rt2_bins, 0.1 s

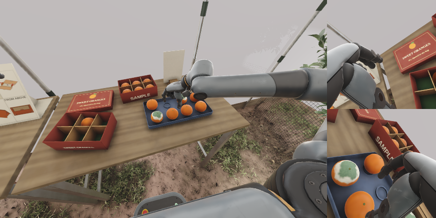R 523 -142 119, 0 1 -100, 78 62 1, 44, tips 17 5 123, 27 87 125, 6 44 74, -13 41 66. L 460 411 339, 1 0 -100, -98 -17 -1, 96, tips 17 13 122, 29 -106 123, 6 -107 125, -18 -107 121. Base. Head -12 47. Camera 128 -16 506, 67 -14 -73, -20 -98 0

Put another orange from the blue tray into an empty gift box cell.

0 127 109 127 128 128 129 138 128 128 128 128 128 128 128 128 128 128 128 128 128 128 128 128 128 128 0 128 128 128 128 128 128 128 128 128 128 128 128 128 128 128 128 128
